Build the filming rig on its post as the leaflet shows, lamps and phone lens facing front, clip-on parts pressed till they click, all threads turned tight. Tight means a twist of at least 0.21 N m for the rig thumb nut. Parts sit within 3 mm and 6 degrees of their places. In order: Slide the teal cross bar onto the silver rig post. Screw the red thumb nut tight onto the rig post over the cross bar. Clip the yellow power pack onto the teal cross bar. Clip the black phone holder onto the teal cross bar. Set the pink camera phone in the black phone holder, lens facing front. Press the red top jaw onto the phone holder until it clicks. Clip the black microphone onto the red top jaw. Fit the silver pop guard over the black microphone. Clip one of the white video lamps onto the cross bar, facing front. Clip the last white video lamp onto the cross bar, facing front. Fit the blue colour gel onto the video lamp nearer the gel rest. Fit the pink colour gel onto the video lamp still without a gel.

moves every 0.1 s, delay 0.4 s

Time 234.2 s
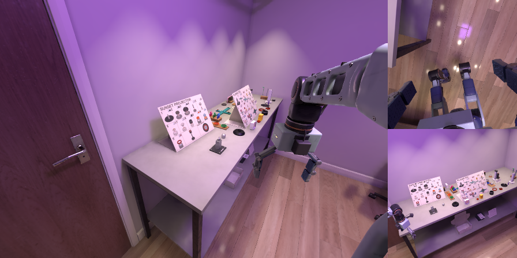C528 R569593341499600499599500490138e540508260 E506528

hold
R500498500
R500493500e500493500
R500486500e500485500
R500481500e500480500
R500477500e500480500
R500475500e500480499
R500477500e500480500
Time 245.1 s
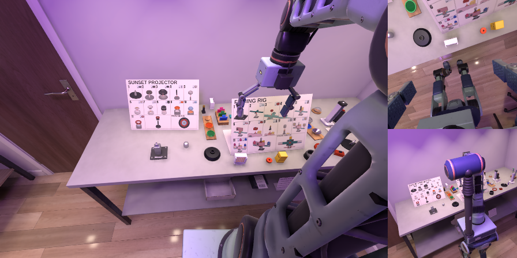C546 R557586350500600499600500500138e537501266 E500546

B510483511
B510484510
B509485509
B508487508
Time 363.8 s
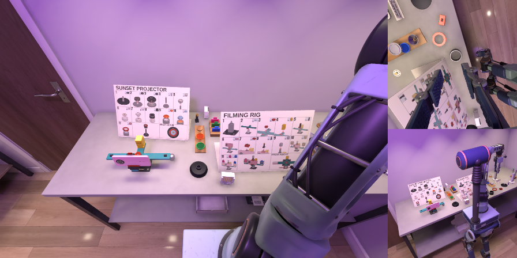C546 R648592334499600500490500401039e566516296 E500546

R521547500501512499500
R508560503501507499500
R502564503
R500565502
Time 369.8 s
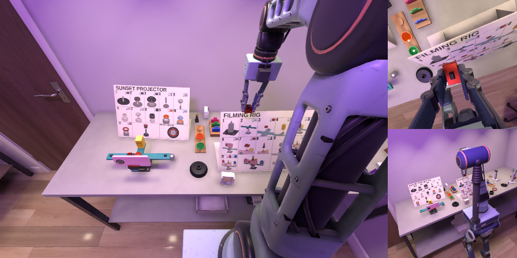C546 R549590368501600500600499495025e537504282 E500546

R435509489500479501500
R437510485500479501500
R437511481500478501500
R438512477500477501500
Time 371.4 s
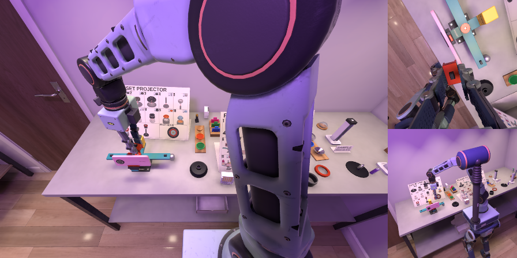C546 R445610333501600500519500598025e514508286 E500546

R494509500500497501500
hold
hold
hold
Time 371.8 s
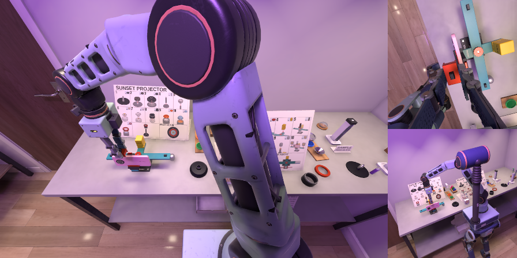C546 R432616332501600500501500600025e504514293 E500546

R508505511499500500500
R514510520498500500500
R511514517
R505514508
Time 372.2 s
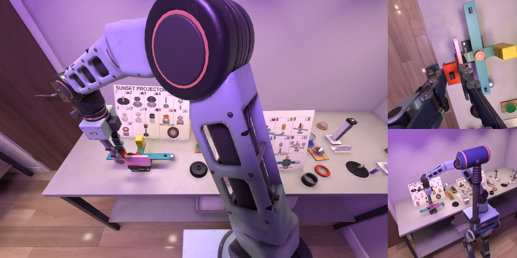C546 R431617332500600500499500600025e503515294 E500546

R501510502
R501507501
R500506500
R500505500
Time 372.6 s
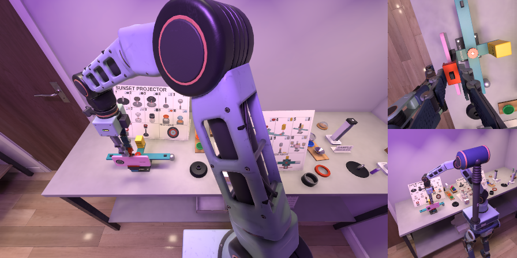C546 R435623338500600498499502600025e504517298 E500546

R500505500
R500505500
hold
R500502500
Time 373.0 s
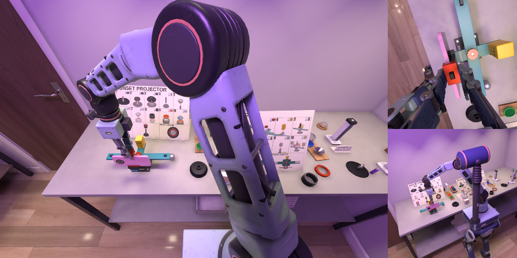C546 R435625339500600498499502600025e503517299 E500546

hold
hold
hold
R500502500
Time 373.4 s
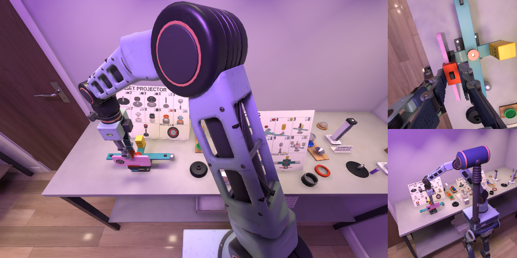C546 R435627339500600498499502600025e503518299 E500546

R500504500
R500506500
R500508500
R500510500
R500513500
R501514500
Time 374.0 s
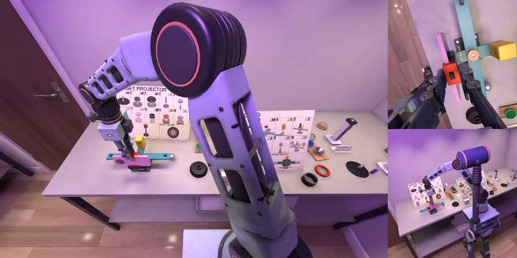C546 R435627339500600498499502600025e502518299 E500546

R501517499
R499501501
R500501500
hold
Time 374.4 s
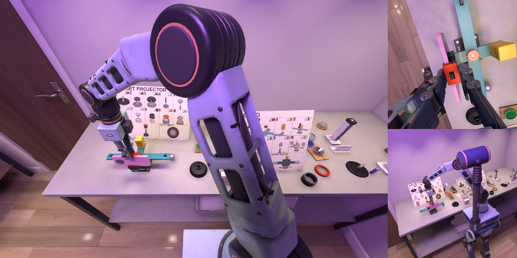C546 R434628339500600498499502600025e502518300 E500546

hold
hold
hold
R500502500499500500514
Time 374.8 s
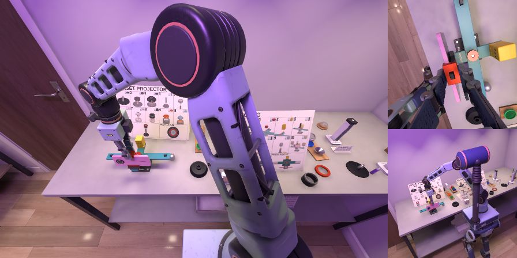C546 R435627339500600498499502600025e502518299 E500546

R501502499
hold
hold
R500499500
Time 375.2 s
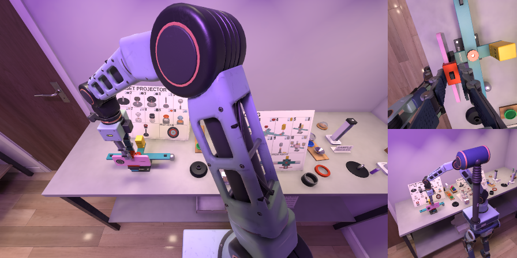C546 R435628339500600498499502600025e502518299 E500546

R500486500
R500469500
R510461508501501501500
R525465520501502501491
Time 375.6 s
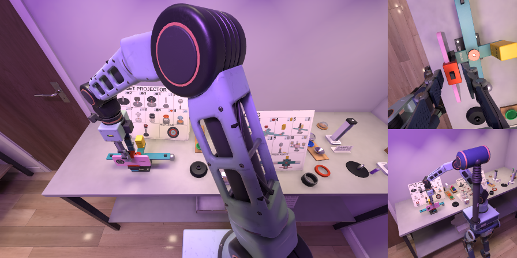C546 R435628339500600498499502600039e502518300 E500546

R538478531501504502500
R546492538501505504500
R550501540501505505500
R551504541502505504500
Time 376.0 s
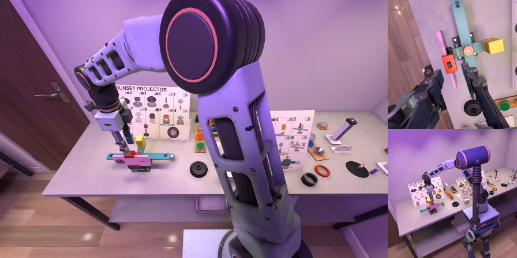C546 R438615341499600499500501600039e506515297 E500546

R550504541502505504500
R550503541502506505500
R551504542502506505500
R550504541502506505500
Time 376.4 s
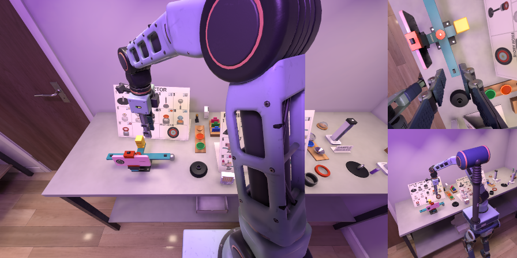C546 R458612358492600501508500600030e517511296 E500546

R548506544502506506500
R544509546502506506500
R540513550502506505500
R535516552502506505500
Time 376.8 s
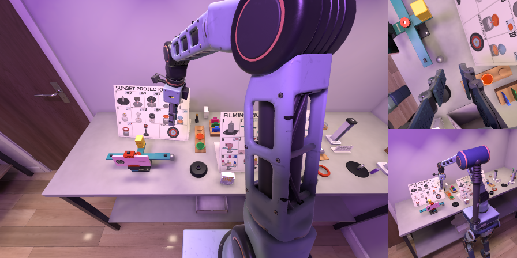C546 R480614376485599504516498599030e526512299 E500546

R530519553502506506500
R526521554502506506500
R522526554502506505500
R516530552502505505500
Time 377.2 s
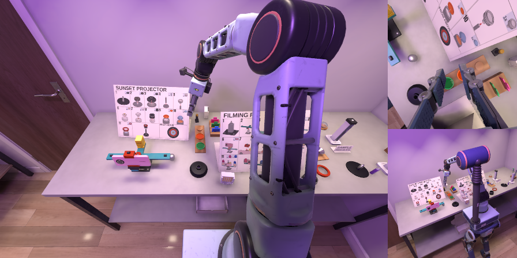C546 R498618397477597508525498597030e535518310 E500546

R508534544501504504500
R500537534501504503500
R492537523502503503500
R488533513
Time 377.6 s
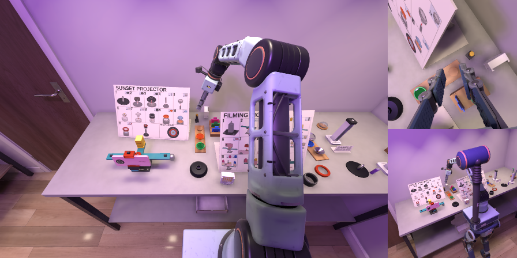C546 R509628421470595511533500594030e541534327 E500546

R488527507
R489521505
R493513503
R497505501
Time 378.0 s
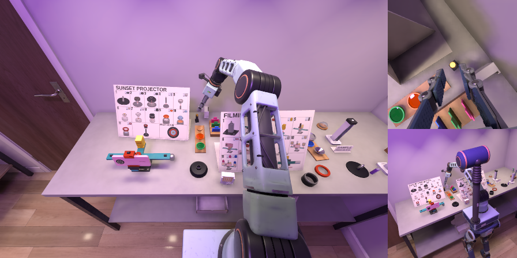C546 R509644434465593513537501593030e542556340 E500546

hold
hold
R500509498
R500518496500501500500
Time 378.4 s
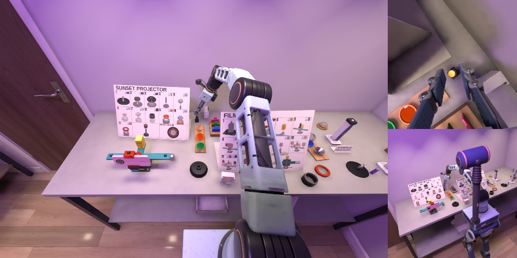C546 R505652436465593513537501593030e540562342 E500546

R500520497
R500516499
R500512500
R500509500
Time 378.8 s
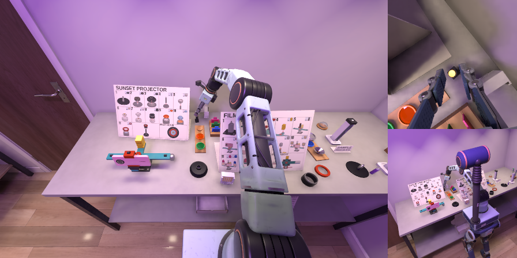C546 R505655435465593514537500593030e540562343 E500546

hold
R500501500
hold
R500500500500500500470
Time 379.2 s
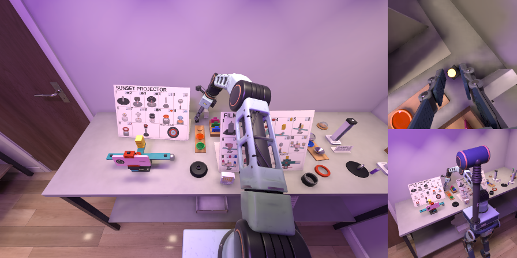C546 R505662435465593514538500592030e540565343 E500546

hold
hold
hold
hold
hold
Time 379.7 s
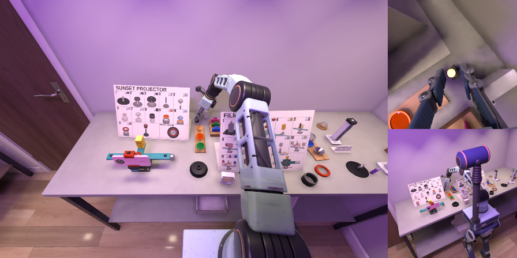C546 R505662435465593514538500592028e540565343 E500546

hold
hold
R501482499
R504464497
